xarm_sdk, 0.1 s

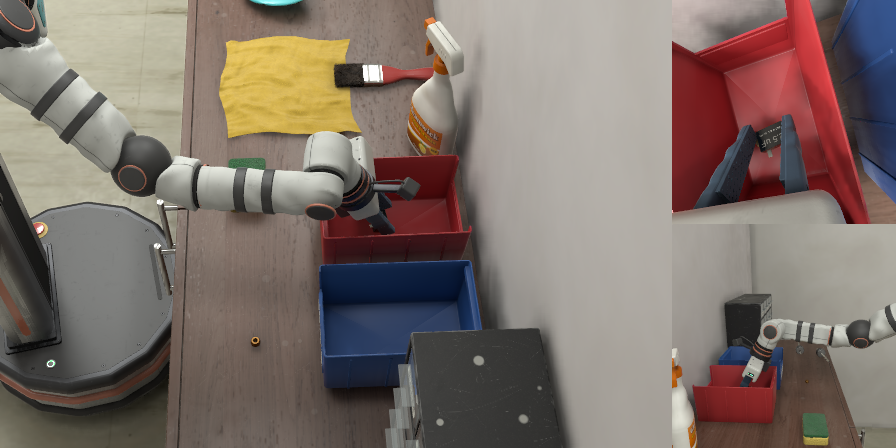R 584 -392 875, 46 -8 -88, -18 -98 -1, 38. Camera 271 -1139 2091, 16 53 -83, 97 -25 3
arm.set_servo_cartesian([583.8, -392.4, 875.1, -179.7, -28.1, -10.7])
arm.set_gripper_position(340)

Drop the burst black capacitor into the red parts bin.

arm.set_servo_cartesian([583.8, -392.3, 875.2, -179.7, -28.1, -10.7])
arm.set_gripper_position(536)
